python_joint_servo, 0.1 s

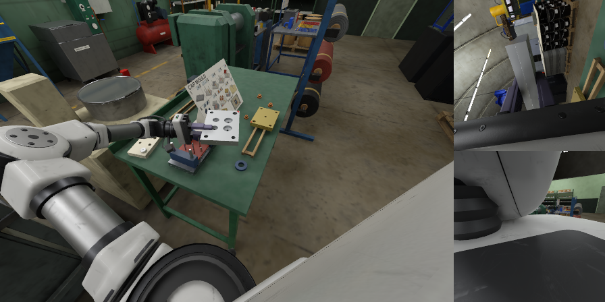R joints -37 111 126 89 149 -84 -146, 686 -176 221, -50 -87 1, 0 -1 -100, 22. Torso joints 674. Base. Head -26 47. Camera 243 -35 605, 62 -30 -73, -43 -90 0
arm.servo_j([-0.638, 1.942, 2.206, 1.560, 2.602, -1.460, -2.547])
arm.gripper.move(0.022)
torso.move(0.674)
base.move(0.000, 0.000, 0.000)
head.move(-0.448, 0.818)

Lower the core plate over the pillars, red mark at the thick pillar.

arm.servo_j([-0.643, 1.934, 2.199, 1.563, 2.593, -1.466, -2.535])
arm.gripper.move(0.000)
base.move(0.021, 0.038, -0.040)
